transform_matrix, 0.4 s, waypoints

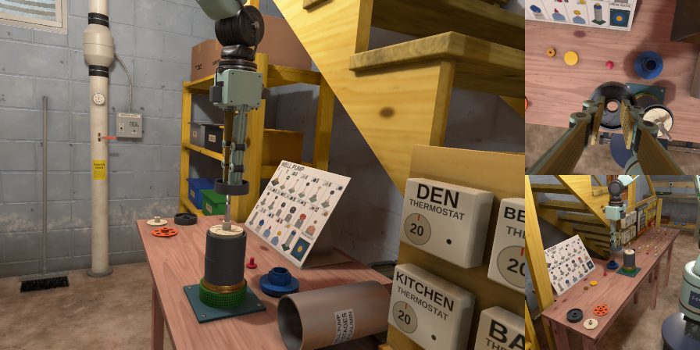R 289 -552 259, 2 -1 -100, -100 0 -2, 28. Camera -472 -287 386, 90 -41 -15, -40 -91 7
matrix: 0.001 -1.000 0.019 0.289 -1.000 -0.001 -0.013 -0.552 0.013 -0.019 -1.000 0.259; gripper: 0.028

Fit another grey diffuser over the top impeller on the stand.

matrix: 0.001 -1.000 0.000 0.205 -1.000 -0.001 -0.001 -0.518 0.001 0.000 -1.000 0.297; gripper: 0.020
